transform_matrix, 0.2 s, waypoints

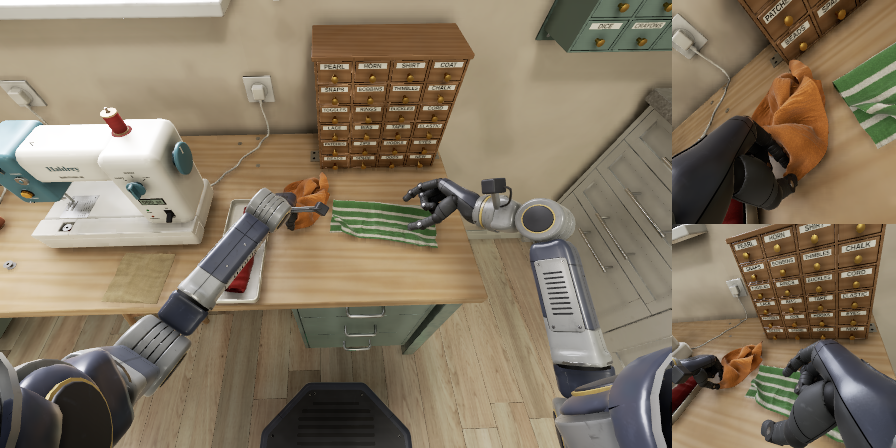R 487 -160 403, 1 76 -65, 100 -1 1, 39, tips 15 9 124, 15 84 126, 6 44 75, -10 40 66, -21 39 60. L 569 120 241, 0 0 -100, -100 -5 0, 0, tips 15 -36 123, 16 -58 124, 6 -43 70, -10 -40 64, -21 -39 57. Base. Head 0 55. Camera 105 -1 904, 57 0 -82, 0 -100 0
right matrix: -0.001 1.000 0.007 0.487 0.647 -0.005 0.762 -0.160 0.762 0.005 -0.647 0.403; gripper: 0.039; thumb: 0.015 0.009 0.124; index: 0.015 0.084 0.126; middle: 0.006 0.044 0.075; ring: -0.010 0.040 0.066; little: -0.021 0.039 0.060
left matrix: 0.051 -0.999 0.004 0.569 -0.999 -0.051 -0.004 0.120 0.004 -0.004 -1.000 0.241; gripper: 0.000; thumb: 0.015 -0.036 0.123; index: 0.016 -0.058 0.124; middle: 0.006 -0.043 0.070; ring: -0.010 -0.040 0.064; little: -0.021 -0.039 0.057
base: 0.000 0.000 0.000
head: 0.001 0.961

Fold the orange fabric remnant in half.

right matrix: -0.001 1.000 0.007 0.488 0.648 -0.005 0.762 -0.160 0.762 0.005 -0.648 0.403
left matrix: 0.052 -0.999 0.001 0.569 -0.999 -0.052 -0.003 0.120 0.003 -0.001 -1.000 0.239; gripper: 0.009; thumb: 0.015 -0.029 0.125; index: 0.015 -0.064 0.126; middle: 0.006 -0.043 0.072; ring: -0.010 -0.040 0.066; little: -0.021 -0.038 0.059
